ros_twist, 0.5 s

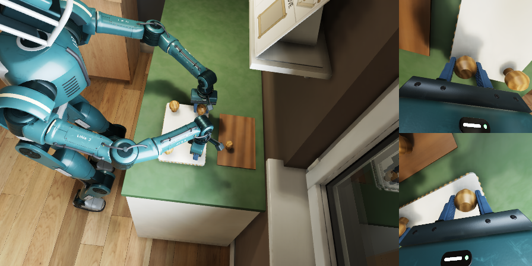R 594 -95 47, 1 0 -100, -20 -98 0, 44. L 589 125 47, 0 -1 -100, -100 -8 0, 44. Base. Camera 536 -688 1165, 4 52 -85, 99 9 11

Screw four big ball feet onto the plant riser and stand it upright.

right_twist: {linear: {x: 0.000, y: 0.001, z: 0.000}, angular: {x: 0.01, y: 0.00, z: -1.93}}
right_gripper: {position: 0.034}
left_twist: {linear: {x: 0.001, y: 0.000, z: 0.000}, angular: {x: 0.00, y: -0.02, z: -1.94}}
left_gripper: {position: 0.034}
cmd_vel: {linear: {x: 0.000, y: 0.000}, angular: {z: 0.000}}
